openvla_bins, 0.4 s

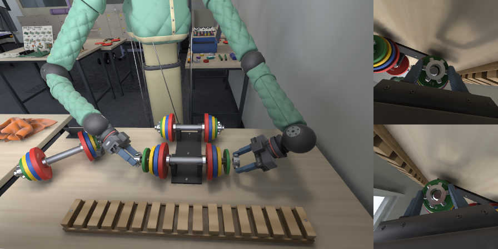R -191 135 656, 76 65 -4, 6 -1 100, 58. L 187 137 631, -72 45 52, -5 72 -69, 58. Base. Camera 1365, -3 -80 -59

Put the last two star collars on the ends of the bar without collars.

129 128 128 128 128 128 112 125 128 128 130 126 129 112 128 128 128
